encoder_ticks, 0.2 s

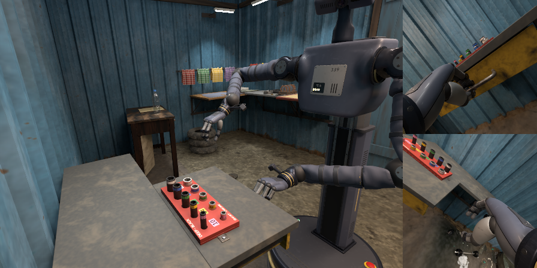R joints 12 86 -41 131 15 -41 74, 458 -330 887, 26 2 -97, 96 7 26, 40, tips 15 19 124, 23 74 125, 7 74 125, -10 40 66, -22 39 59. L joints 20 16 -79 88 -63 -71 102, 492 -1 730, 71 -1 -71, -71 1 -71, 0, tips 15 -38 123, 23 -48 124, 5 -47 123, -10 -43 56, -22 -41 51. Torso joints 684. Base. Camera 975 490 1207, -47 -83 -29, -86 51 -5
2189,3032,1583,3536,2219,1582,2887,40,15,19,124,23,74,125,7,74,125,-10,40,66,-22,39,59,2276,2235,1150,3047,1336,1242,3203,0,15,-38,123,23,-48,124,5,-47,123,-10,-43,56,-22,-41,51,684,0,0,2048

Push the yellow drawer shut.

2188,3034,1583,3537,2216,1583,2890,41,15,19,124,24,74,126,7,74,125,-10,41,65,-21,39,59,2278,2234,1154,3051,1340,1243,3195,0,19,-70,106,19,-35,117,5,-43,120,-11,-43,55,-21,-41,51,684,0,0,2048
